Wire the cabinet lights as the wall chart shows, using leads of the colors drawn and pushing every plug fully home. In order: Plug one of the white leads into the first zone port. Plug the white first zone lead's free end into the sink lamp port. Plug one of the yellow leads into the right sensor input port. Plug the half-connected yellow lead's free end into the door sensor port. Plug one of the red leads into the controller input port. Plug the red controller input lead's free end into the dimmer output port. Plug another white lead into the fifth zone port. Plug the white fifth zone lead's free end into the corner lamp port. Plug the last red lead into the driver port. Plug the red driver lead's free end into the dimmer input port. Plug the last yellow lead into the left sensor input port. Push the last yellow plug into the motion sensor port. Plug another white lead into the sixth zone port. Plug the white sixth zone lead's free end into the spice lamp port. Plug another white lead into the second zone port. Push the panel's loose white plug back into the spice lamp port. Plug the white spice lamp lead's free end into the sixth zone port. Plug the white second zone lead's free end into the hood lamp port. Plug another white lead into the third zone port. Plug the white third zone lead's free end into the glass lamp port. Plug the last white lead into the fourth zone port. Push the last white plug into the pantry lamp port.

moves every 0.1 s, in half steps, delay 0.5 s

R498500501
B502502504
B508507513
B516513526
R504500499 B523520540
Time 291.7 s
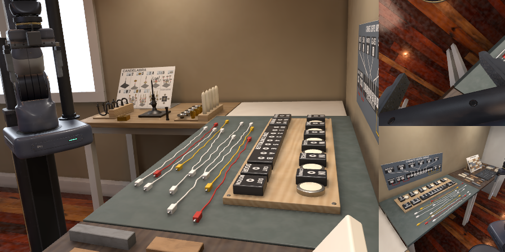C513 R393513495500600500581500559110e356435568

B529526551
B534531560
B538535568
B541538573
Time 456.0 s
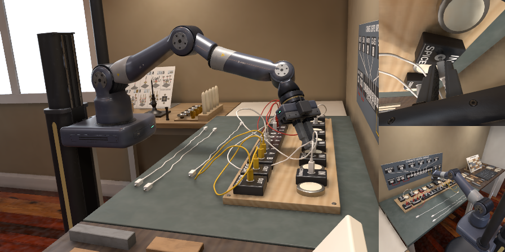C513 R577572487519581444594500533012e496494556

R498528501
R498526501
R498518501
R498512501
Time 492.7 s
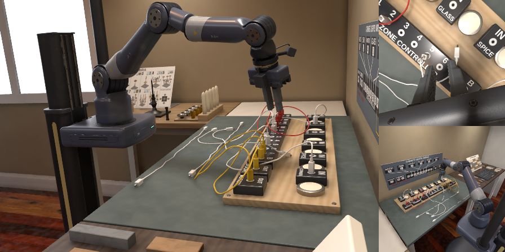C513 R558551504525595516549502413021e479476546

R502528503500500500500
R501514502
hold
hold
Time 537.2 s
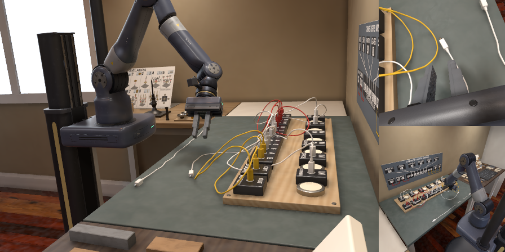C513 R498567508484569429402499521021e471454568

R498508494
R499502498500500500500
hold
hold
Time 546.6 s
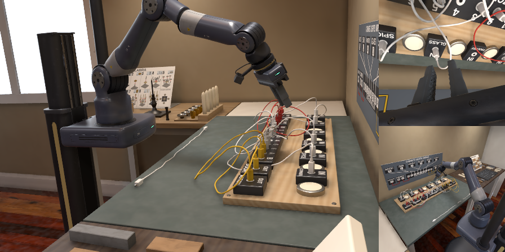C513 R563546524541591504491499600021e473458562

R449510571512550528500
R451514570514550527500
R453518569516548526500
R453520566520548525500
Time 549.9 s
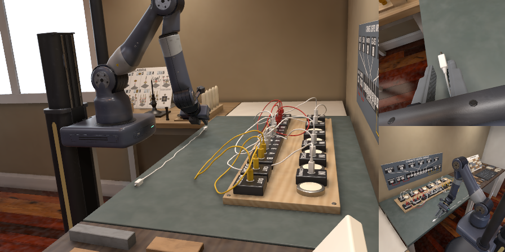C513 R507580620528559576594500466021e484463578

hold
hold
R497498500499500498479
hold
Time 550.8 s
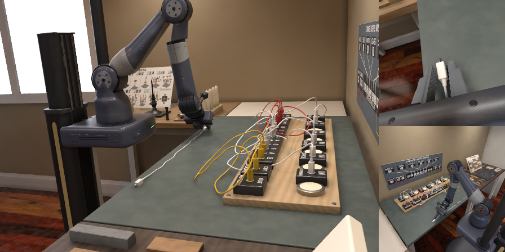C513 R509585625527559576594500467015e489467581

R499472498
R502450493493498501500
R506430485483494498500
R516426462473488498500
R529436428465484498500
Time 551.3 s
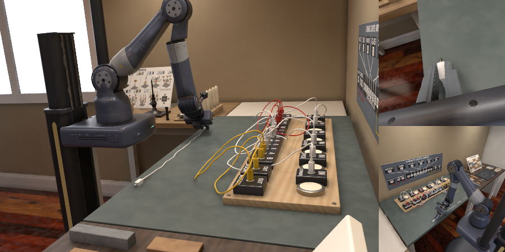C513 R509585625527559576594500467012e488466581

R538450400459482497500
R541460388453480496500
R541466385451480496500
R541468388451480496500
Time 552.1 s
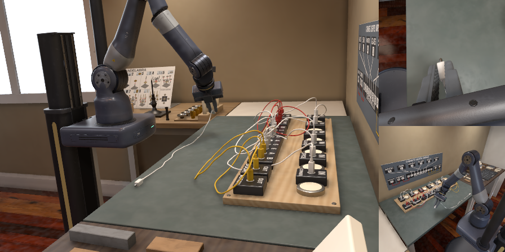C513 R520561596517588544598485491012e461444584

R548472400449480497500
R555472402451478496500
R562474402449478494500
R571478400448478496500
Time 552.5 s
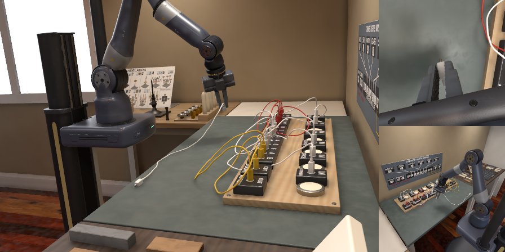C513 R529554573516598512598482512012e458442584

R572500407451480496500
R567538418453482496500
R550568437459484497500
R529582459468486498500
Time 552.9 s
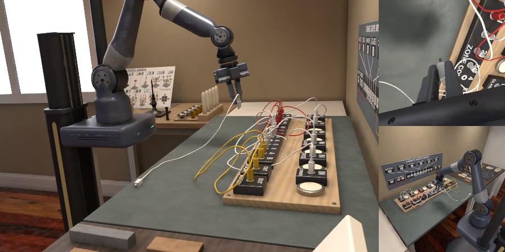C513 R540549555520597483594486530012e462444583

R514578473480490498500
R506564482492494499500
R501548489
R501528494
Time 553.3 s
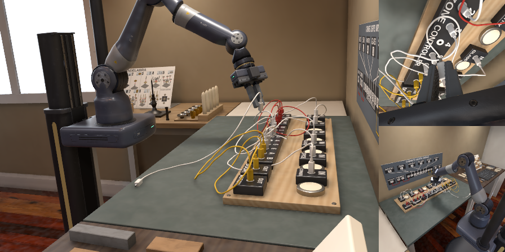C513 R554555537526586455589496545012e475453580

R500514497
hold
hold
hold
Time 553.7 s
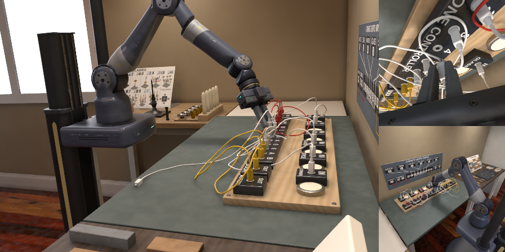C513 R557568533529581449587500549012e483461578

R496482501
R496464501
R494446502
R496438501
R499438498
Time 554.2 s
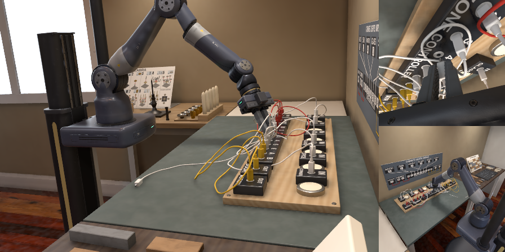C513 R557570533529581449587500549012e484462578

R502448493
R506470488
R504492486
R502520490
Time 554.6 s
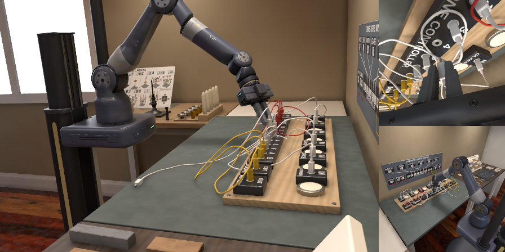C513 R557560533529581449587500549012e479457579

R500540497
R497554502
R493558508
R493550508
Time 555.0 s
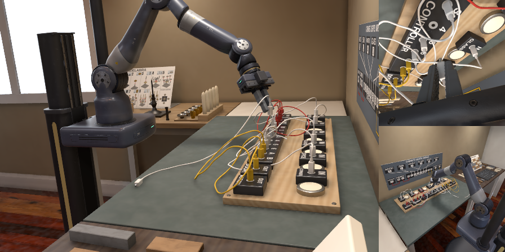C513 R558554531529581449587500549012e476455579

R493538508
R494524505
R497514502
hold
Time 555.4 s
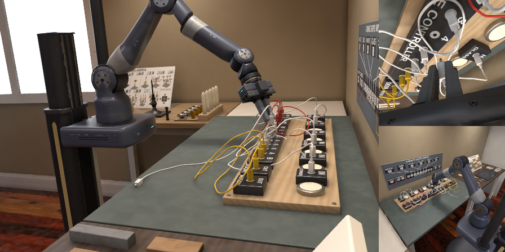C513 R558564531529581449587500549012e481459578

hold
R497498500
hold
hold
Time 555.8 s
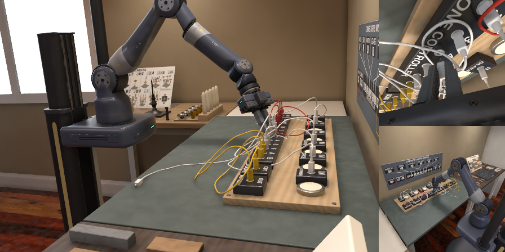C513 R557570532529581449587500549012e484462577

R497502500
R497506500
R497510500
R498510501
R498510501
R499512498
R499514498
R499518498
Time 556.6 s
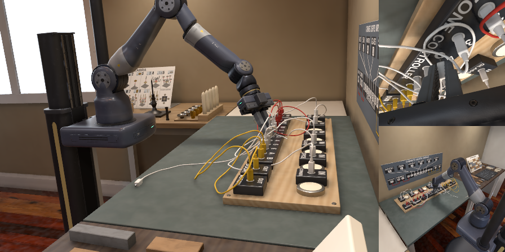C513 R557571532529581449587500549012e484463577

R499520498
R499522498501500502500
R499520498
R499512498
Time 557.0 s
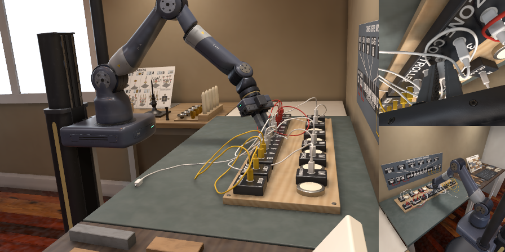C513 R557573532529581449587500549012e485464577

R499506498
R499502498
hold
hold
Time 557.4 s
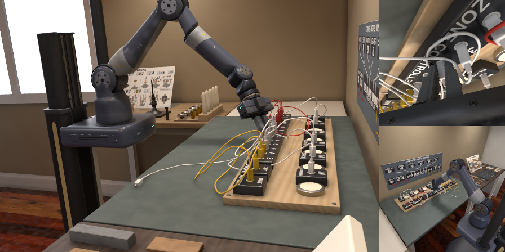C513 R557574532529580448587500549012e486465577

R499498498500500500500
hold
hold
hold
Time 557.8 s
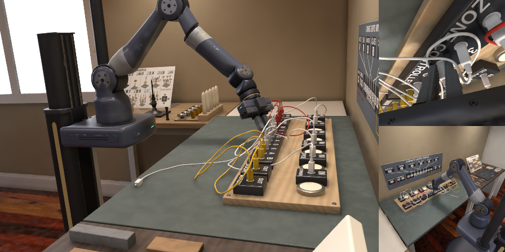C513 R557574532529581449587500549012e486465577

R499498498500500500510
R497498500500500500509
hold
R498500501
R498498501
R497484505
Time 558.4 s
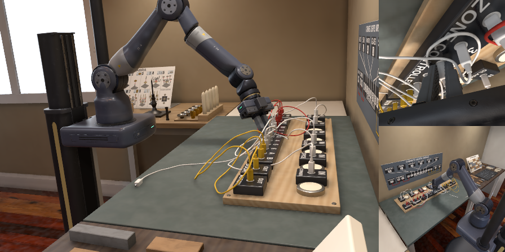C513 R557574532529581449587500549019e486465577

R492466509
R490440516504490502500
R485418520511476507500
R478408520516464510500
R469408519518458513500
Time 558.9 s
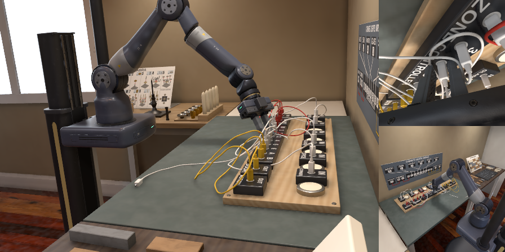C513 R557573533529581449587500549021e485464577

R451430503518452516500
R431460484518448519500
R421490468516448523500
R419506463514448524500
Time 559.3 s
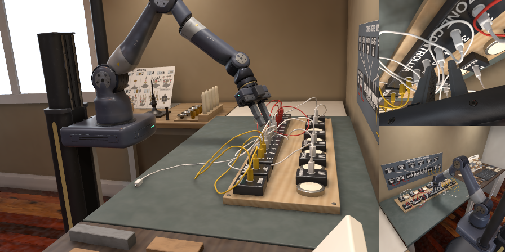C513 R555560536532584456581500559021e474453579

R422516463513450526500
R424518463510452528500
R427518466508450529500
R427518466505450529500
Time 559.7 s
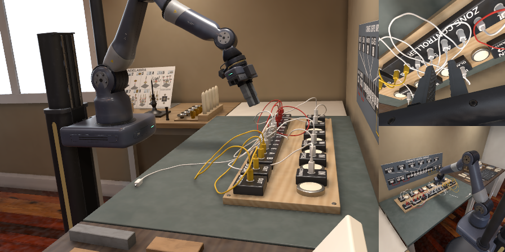C513 R541548534531593482550501586021e461445575

R430518467501452530500
R433516467497452531500
R433516467495452532500
R431516468492454532500
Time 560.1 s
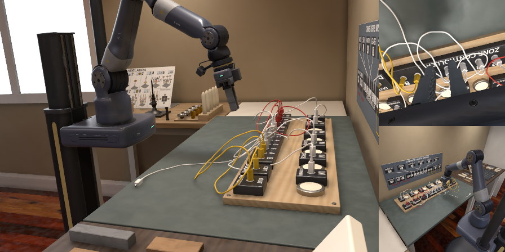C513 R525551527515599498515500599021e459447568

R432514470489454532500
R432514470487454531500
R434516468484456531500
R433516467481456528500
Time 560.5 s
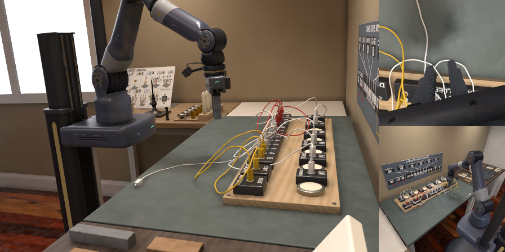C513 R510555519493600498479500598021e460449563

R431516468478454527500
R430516467474454526500
R430516467473456524500
R426516465471456521500
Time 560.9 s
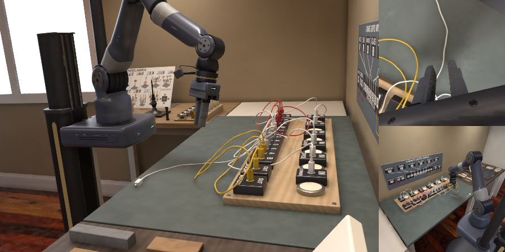C513 R497558513475596486451500587021e461450562

R426518465469456519500
R428520465470458517500
R434528466472462512500
R443538464473464508500
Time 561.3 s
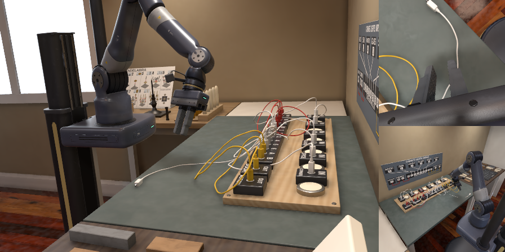C513 R483562506466585461425500566021e459449563

R461544470480474503500
R476546476490486500500
R488536482
R493522488
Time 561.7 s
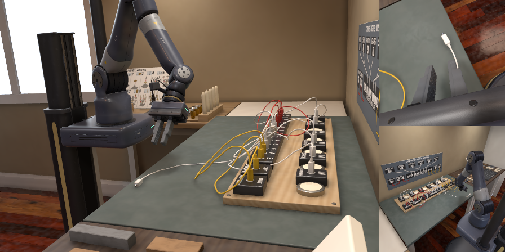C513 R467566497471569433408499539021e458450558

R496510495
hold
hold
hold
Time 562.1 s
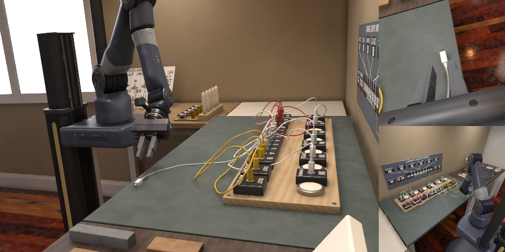C513 R459576491481559422403500524021e461459547

hold
hold
hold
R500500503
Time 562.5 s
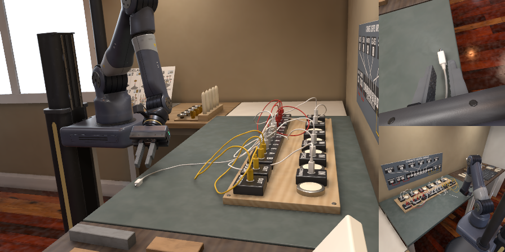C513 R459578490481559422403500524021e461460546

hold
R500500500498500501500
hold
R498500497
R495506484
R491514469
R489524460
R490530462
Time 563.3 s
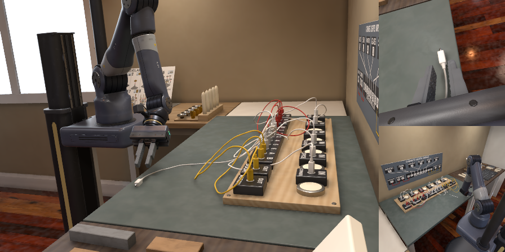C513 R459578490481559421403500524021e462460546

R493526472
R495518484
R496508495
hold
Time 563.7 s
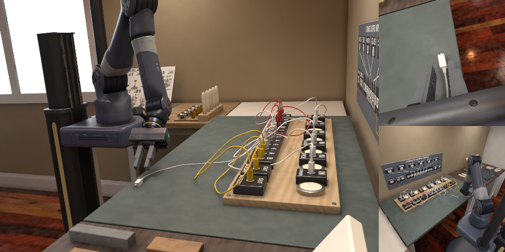C513 R458580485480559421403500524021e460464541

hold
R500498500500502500479
hold
hold
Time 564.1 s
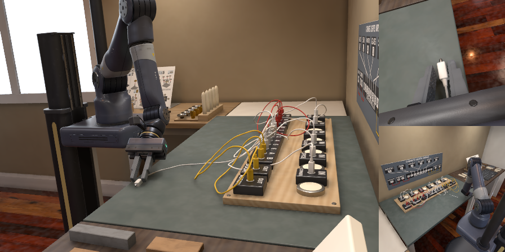C513 R456585480480559421403499524021e460468536

hold
R498496501
R501480502500500497500
R502460503502502496500
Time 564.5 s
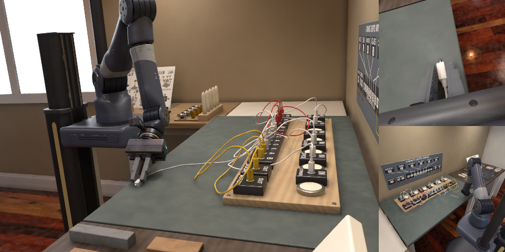C513 R456585480480559422403500525013e460468536

R511436507507504492500
R527424514511508488500
R559430529516514485500
R591446543518516481500
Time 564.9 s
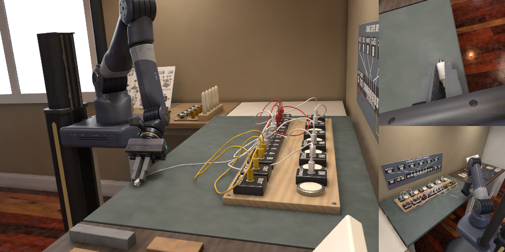C513 R457584480480559422403500525012e460466537

R605458552521516478500
R609464553523518474500
R612468554524520473500
R612468554526520474500
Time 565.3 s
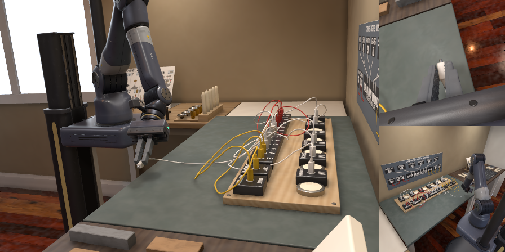C513 R463569483481566428405506531012e455453551

R613466555527520473500
R611466555526520472500
R611468555527522470500
R612468557527522470500
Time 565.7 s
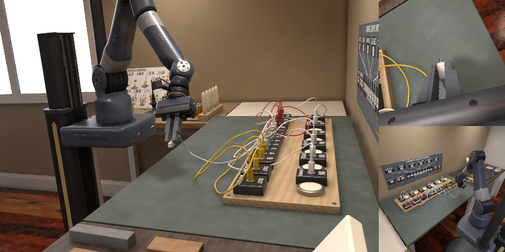C513 R490560496486582444414517547012e457448562

R613468555527522470500
R613470555529524469500
R615476557529524469500
R615484557529522469500
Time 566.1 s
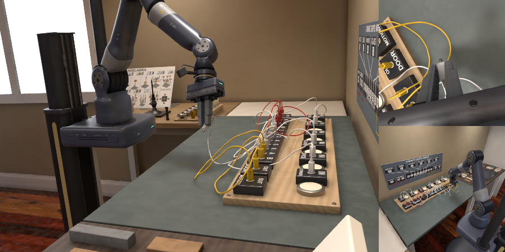C513 R514553508497593463427524564012e460447567

R619494559529522469500
R617500557527524470500
R617502557526522472500
R616502556526522472500
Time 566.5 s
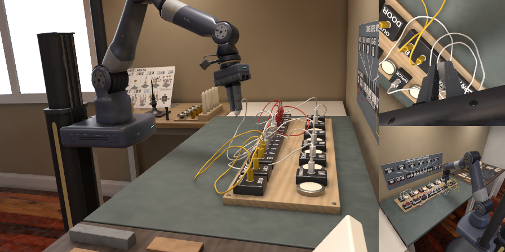C513 R536547519512597479441524578012e465450568

R616504558524522473500
R613512555523520474500
R602536547521518475500
R586564537520516477500
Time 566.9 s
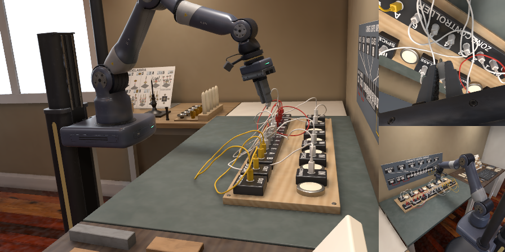C513 R562546532531595496460517590012e474457568

R560582521518514481500
R537586508514512486500
R520572502
R511556501
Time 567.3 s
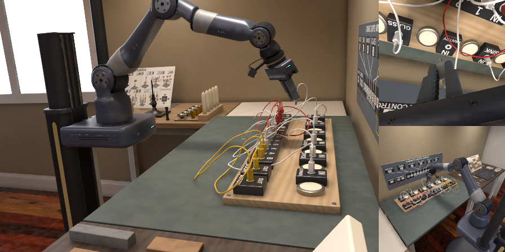C513 R589550545550586506477506597012e485467569

R506534501
R503520500
R500508500
hold
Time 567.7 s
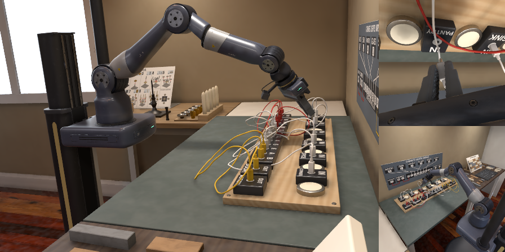C513 R597566547558581510483500599012e493478568

hold
hold
hold
R496500498500500497500
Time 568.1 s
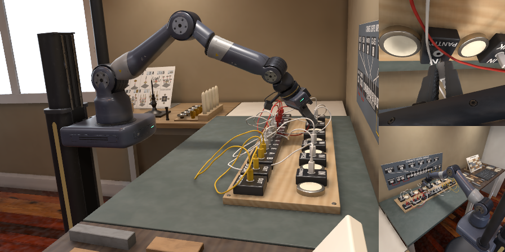C513 R598570548558581510483500599012e495482567

hold
R496498498500500500500
hold
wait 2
R498500501
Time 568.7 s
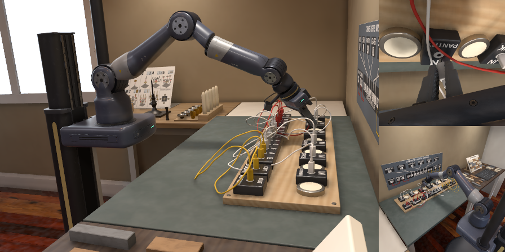C513 R598570547558581510483500599012e495482567

R501504502
R501508502
R500510500
R497508500
R498510501
R498514501
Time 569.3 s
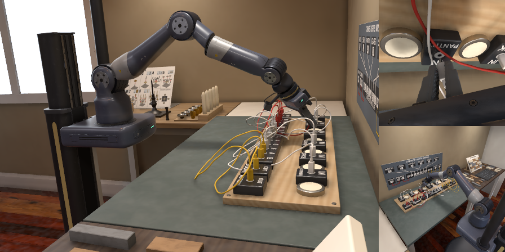C513 R598570547558581510483500599012e495482567

R498514501
R498518501
R498520501
R498524501
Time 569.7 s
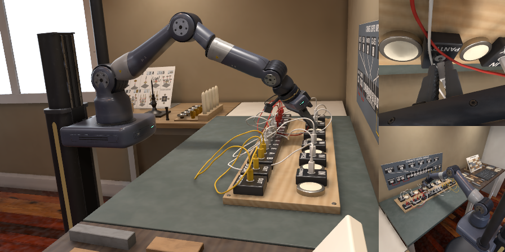C513 R598573547558581510484500599012e496483567

R498526501
R500514503
R500510503
R500504503
